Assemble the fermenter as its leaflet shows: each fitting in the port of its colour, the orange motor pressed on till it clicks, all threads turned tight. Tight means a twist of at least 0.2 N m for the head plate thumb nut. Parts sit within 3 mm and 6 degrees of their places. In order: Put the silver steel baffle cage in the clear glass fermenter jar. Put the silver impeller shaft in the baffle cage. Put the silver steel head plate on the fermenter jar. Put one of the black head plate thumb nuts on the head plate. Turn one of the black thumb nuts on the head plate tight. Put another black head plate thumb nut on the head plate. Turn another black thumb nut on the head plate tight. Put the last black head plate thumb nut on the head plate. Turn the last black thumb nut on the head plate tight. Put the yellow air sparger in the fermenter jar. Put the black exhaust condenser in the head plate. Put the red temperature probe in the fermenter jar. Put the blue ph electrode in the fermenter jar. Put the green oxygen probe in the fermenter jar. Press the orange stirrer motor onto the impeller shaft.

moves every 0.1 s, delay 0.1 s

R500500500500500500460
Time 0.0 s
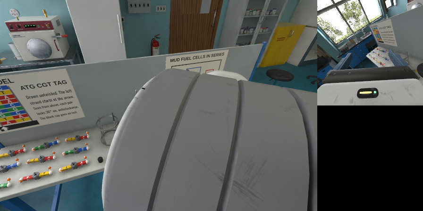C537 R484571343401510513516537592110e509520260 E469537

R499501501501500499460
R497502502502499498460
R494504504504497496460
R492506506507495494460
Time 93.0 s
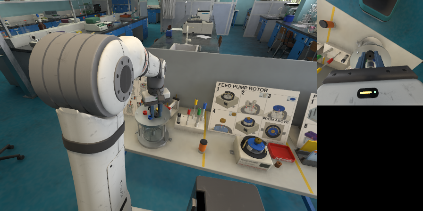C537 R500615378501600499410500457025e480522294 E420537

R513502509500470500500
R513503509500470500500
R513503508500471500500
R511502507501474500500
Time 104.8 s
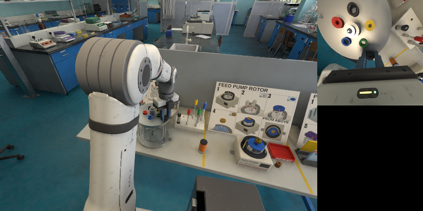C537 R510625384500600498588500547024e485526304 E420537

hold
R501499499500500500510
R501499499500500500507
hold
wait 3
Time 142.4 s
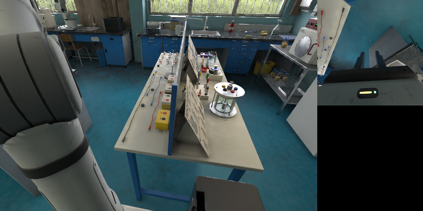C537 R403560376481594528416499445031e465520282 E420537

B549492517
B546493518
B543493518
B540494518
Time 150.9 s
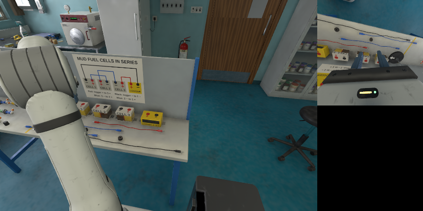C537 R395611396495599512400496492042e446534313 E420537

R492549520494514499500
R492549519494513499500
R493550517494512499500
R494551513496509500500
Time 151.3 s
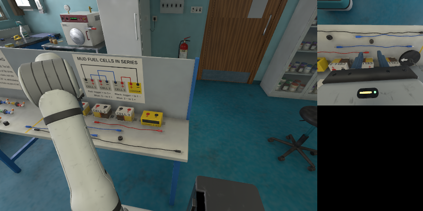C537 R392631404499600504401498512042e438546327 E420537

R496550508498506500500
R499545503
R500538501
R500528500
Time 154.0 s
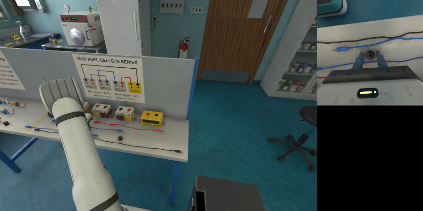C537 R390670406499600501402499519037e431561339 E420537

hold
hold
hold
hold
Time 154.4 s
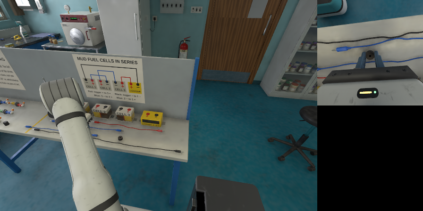C537 R390670406499600501402499519024e431561339 E420537

R500495500
R500486500
R500472500
R500459500
R500450500
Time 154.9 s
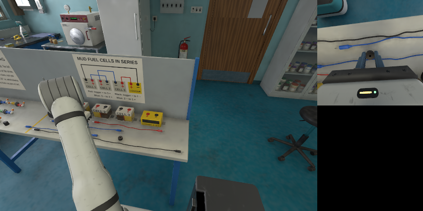C537 R390662406499600501402499519024e433556336 E420537

R500446499
R501448499
R504454499
R513463496499501500500
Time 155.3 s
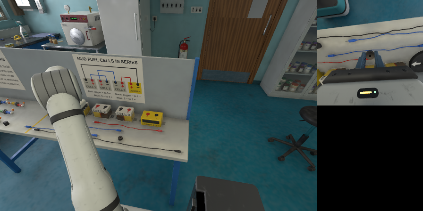C537 R390641406499600501402499519024e437549330 E420537

R526472492500503500500
R538477488500504500500
R546479486500505500500
R549479485499505500500
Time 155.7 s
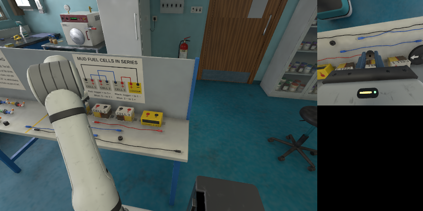C537 R402629402499600501403498523024e446539322 E420537

R550479485500505499500
R550479485500505499500
R550480485500506499500
R550480485499506500500
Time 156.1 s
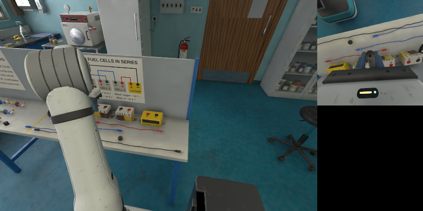C537 R423620396499600501405499531024e457530312 E420537

R550479484499505500500
R550479484500505499500
R549479485500505499500
R549479485500505499500
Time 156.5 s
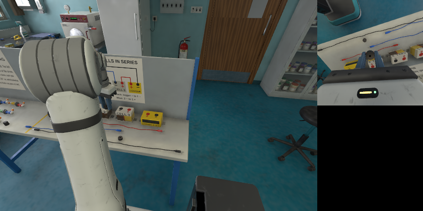C537 R443611389499600501408499538024e467524301 E420537

R550479485500505499500
R550479485500505500500
R550479485499506500500
R550480486499506499500
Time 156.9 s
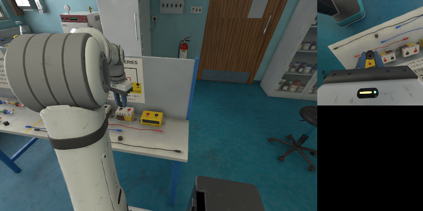C537 R464603383499600501411498545024e473521291 E420537

R549479485500505499500
R549479485500505499500
R550479485500505499500
R550479486500505499500
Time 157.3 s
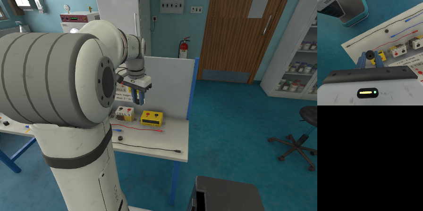C537 R485594377499600501415499552024e476520283 E420537

R550479486500505499500
R550479485499505499500
R550479486500506500500
R550479486500506500500
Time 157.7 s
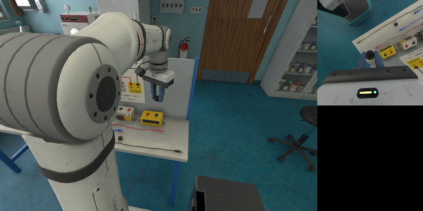C537 R506585370499600501419499558024e478520281 E420537

R550479486500505499500
R550479486499505499500
R550479486499505499500
R551479486500505499500
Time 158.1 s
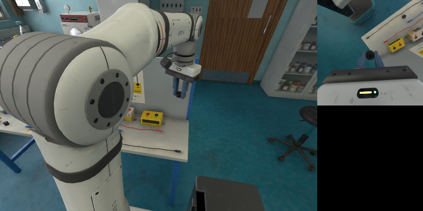C537 R526577364499600501424499564024e482520282 E420537

R551480485500505499500
R550480485500505499500
R549480486500505499500
R545481487500505500500
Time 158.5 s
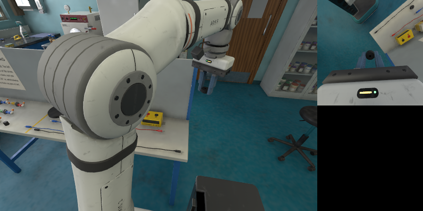C537 R547568357499600501428499570024e489522286 E420537

R540483488499505500500
R532487490
R523491493500502499500
R515493496500502499500
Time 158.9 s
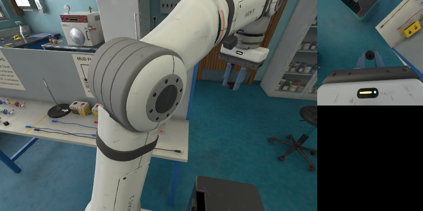C537 R563562353499600501432499574024e497524290 E420537

R509495497
R505498499
hold
R501500500
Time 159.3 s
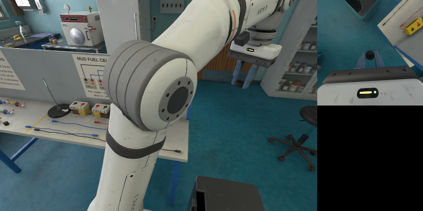C537 R566560352500600501434499575024e499525291 E420537

hold
hold
hold
hold
B494500500
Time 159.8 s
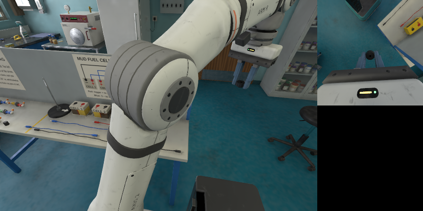C537 R567560352500600501434499575024e499525291 E420537

B485500500
B475500500
B466500499
B460500499
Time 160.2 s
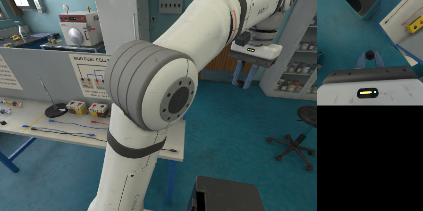C537 R567560352500600501434499575024e499525291 E420537

B458500499
B459500499
B464500499
B471500499
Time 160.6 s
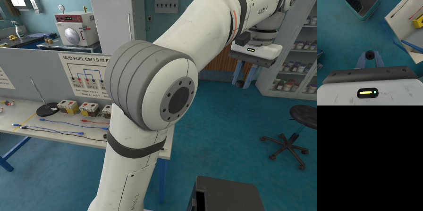C537 R566560352500600501434499575024e498525291 E420537

R498499500 B480500499
hold
B495500502
B494500507
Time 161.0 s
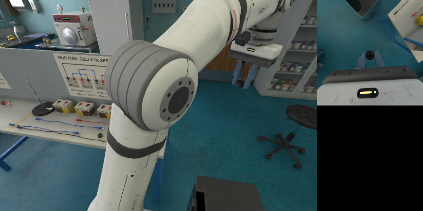C537 R567560352500600501434499575024e499525291 E420537

B490500515
B487500526
B483499535
B479498543
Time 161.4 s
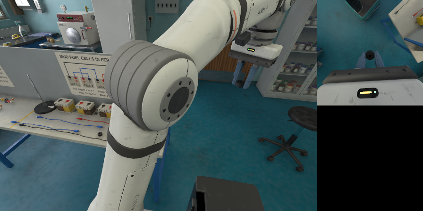C537 R567560352500600501434499575024e499525291 E420537

B474497549
R500500501 B470496554
B466495558
B463494562
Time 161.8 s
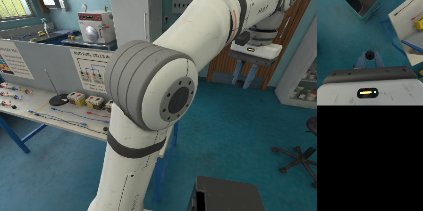C537 R566560352500600501434499575024e499525291 E420537

B460492566
B457490568
B454488571
B452487574
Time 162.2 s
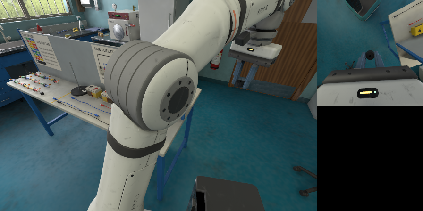C537 R566560352500600501434499575024e499525291 E420537

B450484576
B448481578
B446479580
B444477584
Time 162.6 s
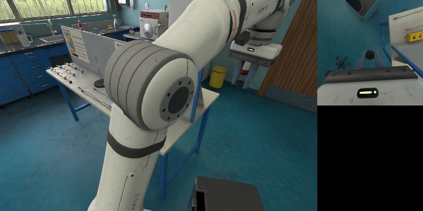C537 R566560352500600501434499575024e499525291 E420537

R499500501 B442474585
B441472586
B441470587
B440467585
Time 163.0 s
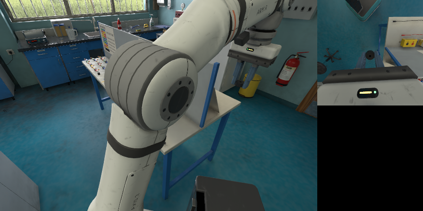C537 R566560352500600501434499575024e499525292 E420537

B439465582
R502501501 B442464586
B444462584
B444458575
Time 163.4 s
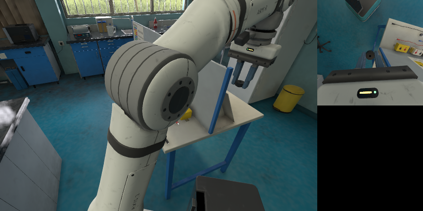C537 R566559352500600501434499575024e499525292 E420537

B448457573
B451455571
B453451561
B456449557
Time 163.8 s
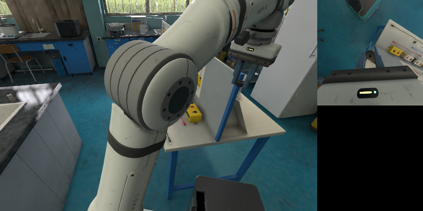C537 R566560352500600501434499575024e498525291 E420537

B461448558
R498498499 B463445547
B468444541
B472442540
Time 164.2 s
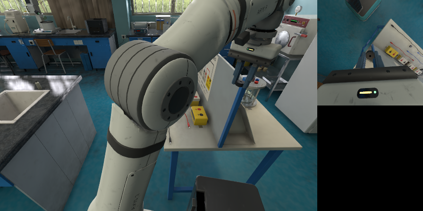C537 R566560352500600501434499575024e499525291 E420537

B476441533
B480439526
B484438520
B488437513
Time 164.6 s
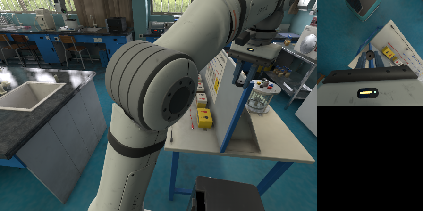C537 R566560352500600501434499575024e499525292 E420537

R500500500 B493436505
B498435496
hold
B501434486
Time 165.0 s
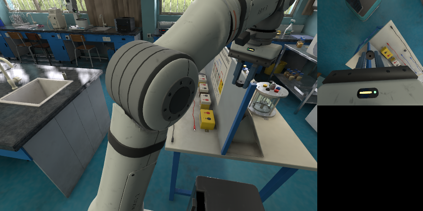C537 R567560352500600501434499575024e499525292 E420537

B498435495
B494435499
B489435492
B485435487
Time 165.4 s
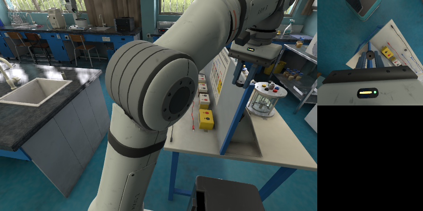C537 R567560352500600501434499575024e499525292 E420537

B482435484
B478435483
R500500500 B475436482
B472436482
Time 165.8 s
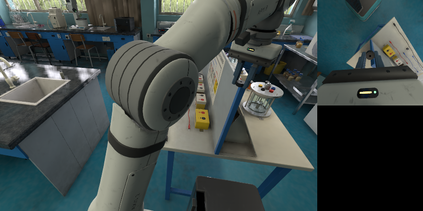C537 R567560352500600501434499575024e499525292 E420537

B469436482
B466437482
B463437482
B460438481
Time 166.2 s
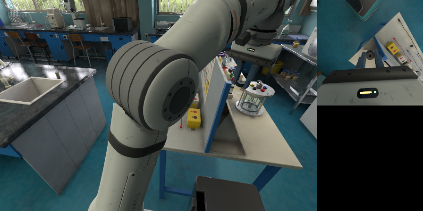C537 R567560352500600501434499575024e499525292 E420537

B458439481
B456439481
B454440481
B452440481
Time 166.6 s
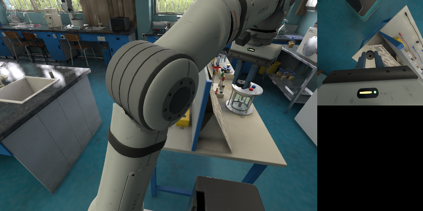C537 R567560352500600501434499575024e499525292 E420537

B450441481
B449442481
B448443481
B447443481
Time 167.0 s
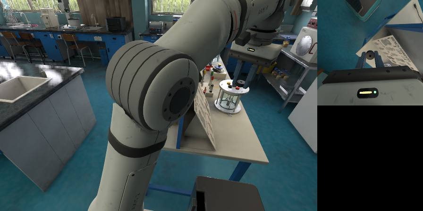C537 R567560352500600501434499575024e499525292 E420537

B445444481
B445445481
B445446480
B445447480
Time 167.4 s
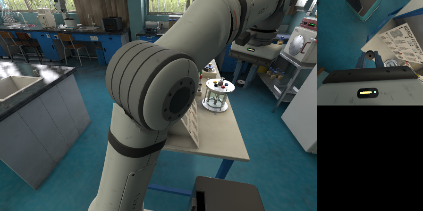C537 R567560352500600501434499575024e499525292 E420537

R500499499 B445447480
B445448480
B445449480
B446450480
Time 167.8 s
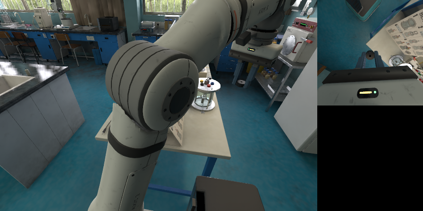C537 R567560352500600501434499575024e499525292 E420537

B447450480
B448451480
B450452480
B451453480
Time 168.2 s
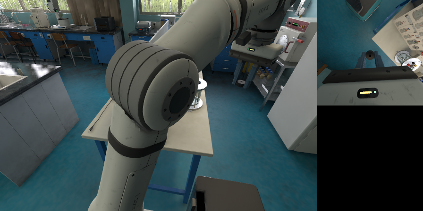C537 R567560352500600501434499575024e499525292 E420537

B453453480
B455454480
B457455480
B459455480
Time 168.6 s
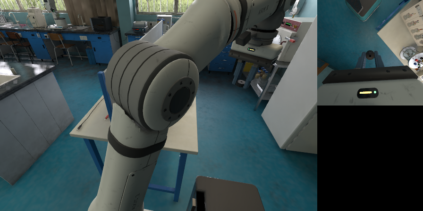C537 R567560352500600501434499575024e499525292 E420537

B462456480
R499500500 B464456480
B467457480
B470457480
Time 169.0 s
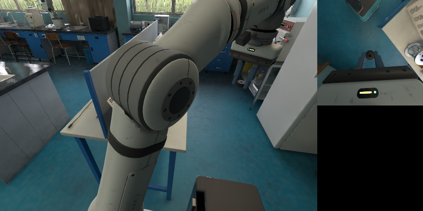C537 R567560352500600501434499575024e499525292 E420537

B473457479
B475458479
B479458479
B482458479
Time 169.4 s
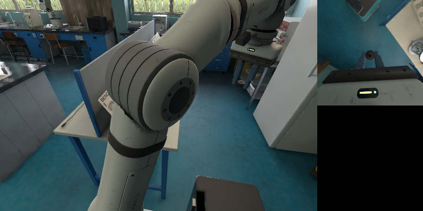C537 R567560352500600501434499575024e498525292 E420537

B486458479
B489459479
B492459479
hold
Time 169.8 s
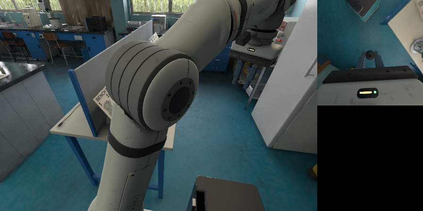C537 R567560352500600501434499575024e499525291 E420537

B498459481
B497460492
B493460503
B489460510
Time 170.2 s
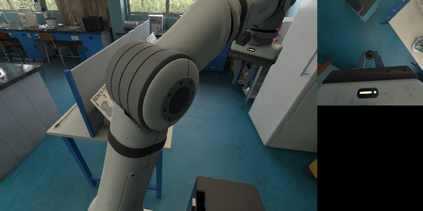C537 R567560352500600501434499575024e499525291 E420537

B484460514
B479459519
R500500500 B476459527
B472459535
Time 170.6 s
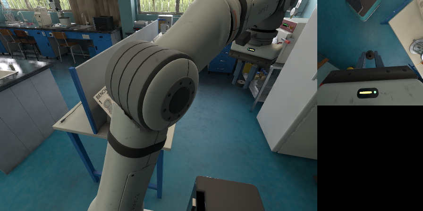C537 R567560352500600501434499575024e499525291 E420537

R499500501 B467458542
B463457549
B460456557
B456455563
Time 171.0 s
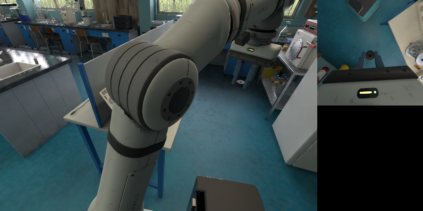C537 R566560352500600501434499575024e499525292 E420537

B452453569
R501501501 B449452574
B446450581
B441447583
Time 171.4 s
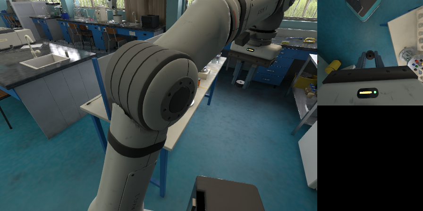C537 R566560352500600501434499575024e499525292 E420537

B439447585
R500500500 B439447589
B437443587
B437441586
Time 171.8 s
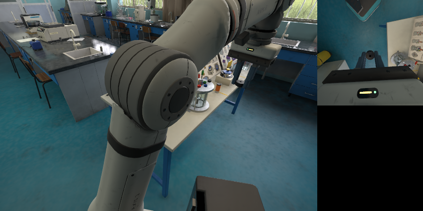C537 R566560352500600501434499575024e499525292 E420537

B439441588
B437437583
B437434580
R503503503500500501500 B440435585
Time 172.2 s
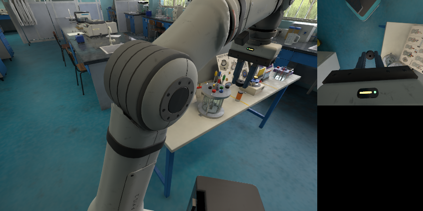C537 R566561352500600501434499575024e498525291 E420537

B442432584
B440427572
B445427575
B449427575
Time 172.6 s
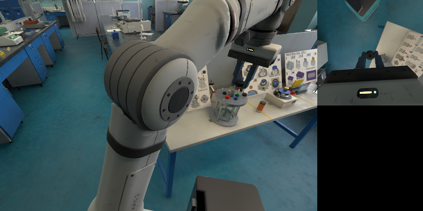C537 R566561352499600501434499575024e498525291 E420537

B449422562
R504502503 B453420558
B458420560
B461417555
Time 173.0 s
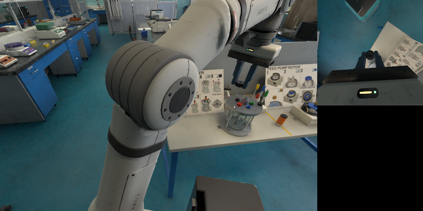C537 R566560352500600501434499575024e499525292 E420537

B464415548
B468414545
R498499499 B472412540
B475410531
